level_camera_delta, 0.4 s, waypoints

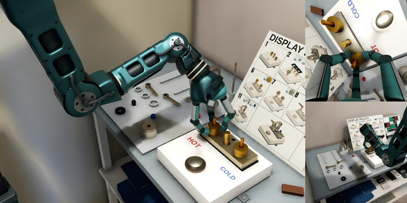R 143 603 699, 20 97 -12, -84 24 49, 36, tips 0 -25 153, 23 13 153, -24 14 152. Base. Camera 693, -2 59 80, 100 4 0

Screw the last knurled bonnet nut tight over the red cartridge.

R501505499501424500493t500503500i494496500m502499500 B500500500
